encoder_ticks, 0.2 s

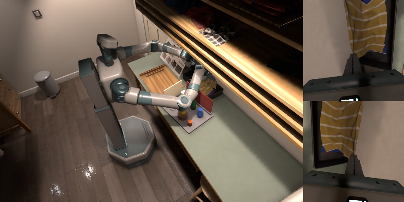R joints 75 28 -68 80 50 -71 -50, 862 -163 163, 61 10 -79, 78 12 62, 2. L joints 80 14 -79 79 42 -85 -18, 828 48 163, 61 10 -79, -78 -12 -62, 2. Torso joints 649. Base. Camera 97 -1183 1318, 12 65 -75, 95 -31 -11
2898,2364,1273,2954,2614,1235,1481,2,2961,2203,1149,2946,2531,1081,1848,2,649,0,0,2048

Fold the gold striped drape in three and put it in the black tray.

2903,2322,1269,2854,2641,1249,1427,0,2951,2185,1157,2860,2557,1123,1797,0,649,0,0,2048
